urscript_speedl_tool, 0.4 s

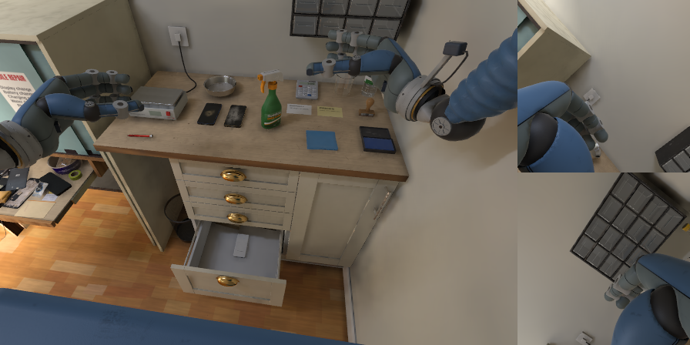R 163 265 648, -91 4 41, 41 -1 91, 154, tips 26 -17 196, 37 167 199, 7 168 200, -22 168 194. L -314 327 568, 84 16 51, 52 2 -86, 92, tips 27 -15 198, 37 -133 200, 7 -133 200, -22 -133 194. Head 8 46. Camera 1360, 0 72 69, 100 0 0

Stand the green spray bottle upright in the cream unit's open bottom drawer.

speedl(in_tool([0.000, 0.000, -0.001, 0.00, 0.00, 0.00]), a=5) # right
rq_move(0) # right
set_thumb([0.000, 0.000, 0.000]) # right
set_index([0.000, 0.000, 0.000]) # right
set_middle([0.000, 0.000, 0.000]) # right
set_ring([0.000, 0.000, 0.000]) # right
speedl(in_tool([0.012, -0.042, 0.230, -0.03, -0.31, 0.02]), a=5) # left
rq_move(126) # left
set_thumb([0.000, -0.011, 0.000]) # left
set_index([0.000, 0.009, 0.000]) # left
set_middle([0.000, 0.007, 0.000]) # left
set_ring([0.000, 0.008, 0.000]) # left
set_head([0.00, 0.00])
